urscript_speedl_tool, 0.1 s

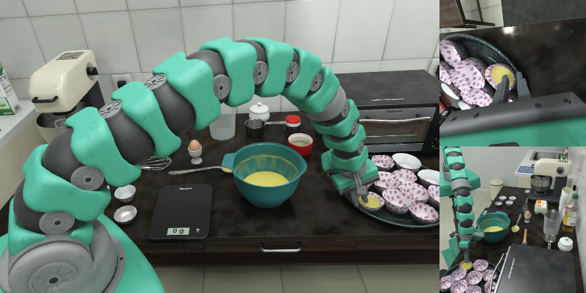R 359 658 661, 33 94 4, -93 34 -13, 17. Camera 698, -4 56 83, 100 6 0

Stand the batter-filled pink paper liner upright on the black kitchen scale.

speedl(in_tool([0.007, 0.003, -0.003, 0.00, 0.00, 0.00]), a=5)
rq_move(225)
